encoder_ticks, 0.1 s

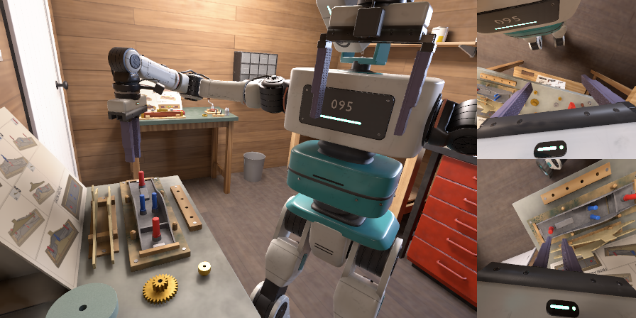R joints 73 80 -57 98 89 -107 73, 403 -476 135, 0 0 -100, 82 57 0, 26. L joints 142 27 -94 104 140 -98 80, 295 75 336, 0 0 -100, 0 100 0, 128. Torso joints 333. Base. Camera 762 204 422, -73 -58 -36, -64 76 6
2880,2955,1401,3165,3064,835,2877,26,3659,2352,984,3234,3637,938,2953,128,333,0,0,2048

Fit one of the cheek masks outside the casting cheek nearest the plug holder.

2888,2900,1406,3111,3034,819,3057,26,3659,2352,984,3234,3637,938,2952,128,333,0,0,2048
